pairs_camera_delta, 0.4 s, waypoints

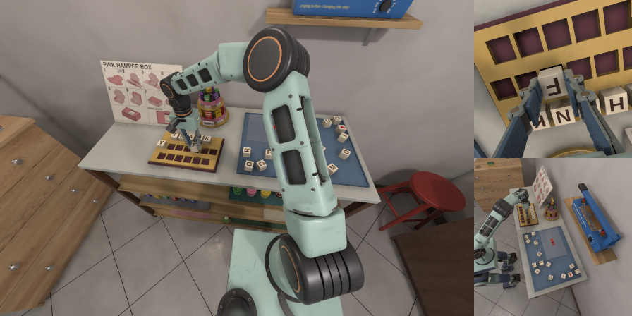R -196 -62 725, 0 59 81, -99 -12 9, 33. Base. Camera 1431, 0 -59 -81

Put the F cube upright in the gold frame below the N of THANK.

position x=+0 y=+5 z=+6 rotation rx=+0.1 ry=+0.0 rz=+0.0 grip=-5 | base forward=+0 left=+0 turn_left=+0.0
